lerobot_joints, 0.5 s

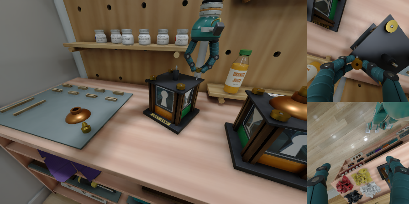R joints 109 108 -72 133 122 -97 -39, 270 -327 386, 0 0 -100, 0 100 0, 126, tips 0 -75 146, 12 74 147, -12 74 147. L joints 88 51 -74 68 -87 87 169, 578 238 207, 0 -1 -100, -69 72 0, 17, tips 0 18 145, 12 -15 146, -12 -18 146. Torso joints 481. Base. Head 45 32. Camera 172 63 318, 60 60 -53, 71 -71 0
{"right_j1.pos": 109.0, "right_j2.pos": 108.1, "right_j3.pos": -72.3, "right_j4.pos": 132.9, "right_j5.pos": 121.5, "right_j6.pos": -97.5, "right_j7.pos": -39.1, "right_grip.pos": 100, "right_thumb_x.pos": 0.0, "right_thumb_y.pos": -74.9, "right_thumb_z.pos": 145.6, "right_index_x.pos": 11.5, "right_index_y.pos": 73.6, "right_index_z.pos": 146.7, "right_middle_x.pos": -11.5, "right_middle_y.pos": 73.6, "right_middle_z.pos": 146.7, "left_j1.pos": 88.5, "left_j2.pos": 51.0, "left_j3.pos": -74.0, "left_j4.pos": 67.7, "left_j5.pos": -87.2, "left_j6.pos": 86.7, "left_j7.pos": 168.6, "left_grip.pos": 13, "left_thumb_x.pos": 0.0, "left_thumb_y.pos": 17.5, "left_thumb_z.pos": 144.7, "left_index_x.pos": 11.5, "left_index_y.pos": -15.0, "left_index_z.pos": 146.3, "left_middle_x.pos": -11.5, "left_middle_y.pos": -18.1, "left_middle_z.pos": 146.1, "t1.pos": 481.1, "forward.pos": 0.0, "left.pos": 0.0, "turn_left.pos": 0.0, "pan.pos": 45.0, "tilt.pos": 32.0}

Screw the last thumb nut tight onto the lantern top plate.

{"right_j1.pos": 109.0, "right_j2.pos": 108.1, "right_j3.pos": -72.3, "right_j4.pos": 132.9, "right_j5.pos": 121.5, "right_j6.pos": -97.5, "right_j7.pos": -39.1, "right_grip.pos": 100, "right_thumb_x.pos": 0.0, "right_thumb_y.pos": -74.9, "right_thumb_z.pos": 145.6, "right_index_x.pos": 11.5, "right_index_y.pos": 73.6, "right_index_z.pos": 146.8, "right_middle_x.pos": -11.5, "right_middle_y.pos": 73.6, "right_middle_z.pos": 146.8, "left_j1.pos": 87.6, "left_j2.pos": 51.6, "left_j3.pos": -74.0, "left_j4.pos": 69.2, "left_j5.pos": -88.0, "left_j6.pos": 85.2, "left_j7.pos": 169.8, "left_grip.pos": 2, "left_thumb_x.pos": 0.0, "left_thumb_y.pos": 3.3, "left_thumb_z.pos": 139.1, "left_index_x.pos": 11.5, "left_index_y.pos": -3.3, "left_index_z.pos": 142.1, "left_middle_x.pos": -11.5, "left_middle_y.pos": -5.3, "left_middle_z.pos": 141.2, "t1.pos": 481.1, "forward.pos": 0.0, "left.pos": 0.0, "turn_left.pos": 0.0, "pan.pos": 44.8, "tilt.pos": 32.0}
